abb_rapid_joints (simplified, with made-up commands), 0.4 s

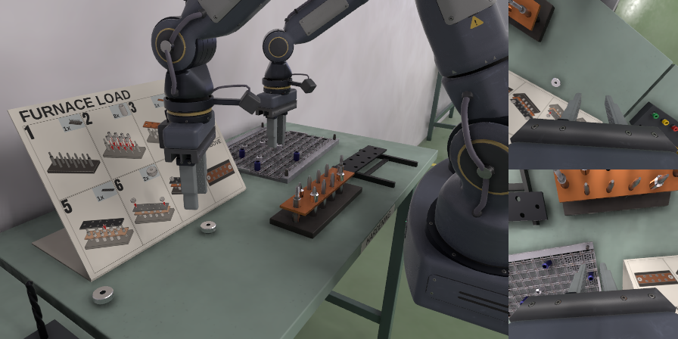R joints -13 47 1 86 -25 55 35, 522 -98 107, 0 0 -100, 9 100 0, 25. L joints -21 30 -38 100 -2 51 12, 459 291 146, 0 0 -100, -40 92 0, 44. Torso joints 572. Base. Camera 100 716 418, 47 -79 -39, -86 -51 -1
T_ROB_R: MoveAbsJ [-13.3,46.8,1.3,86.0,-24.9,55.1,35.1], v10, fine, tool0;
T_ROB_R: g_MoveTo 24.8;
T_ROB_L: MoveAbsJ [-20.6,30.3,-37.7,100.0,-1.7,50.7,12.0], v10, fine, tool0;
T_ROB_L: g_MoveTo 44.1;
Set_torso [572.0];
Set_base [0.0,0.0,0.0];

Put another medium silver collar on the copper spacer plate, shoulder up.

T_ROB_R: MoveAbsJ [-4.8,54.5,1.2,69.2,-24.2,60.5,23.4], v300, fine, tool0;
Set_base [0.0,-0.1,0.0];
